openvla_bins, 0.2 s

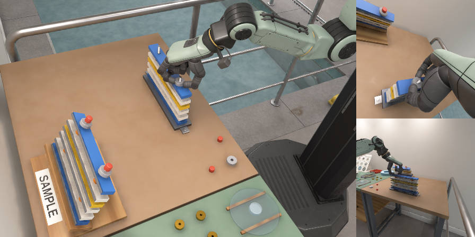R 3 -99 982, -10 66 75, -96 -26 10, 10, tips 27 35 128, 24 75 130, 8 54 76, -14 52 67. Base. Camera 812, 9 -65 -75

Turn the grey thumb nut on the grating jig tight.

128 128 128 127 138 138 0 128 128 128 128 128 128 128 128 128 128 128 128 128 128 128
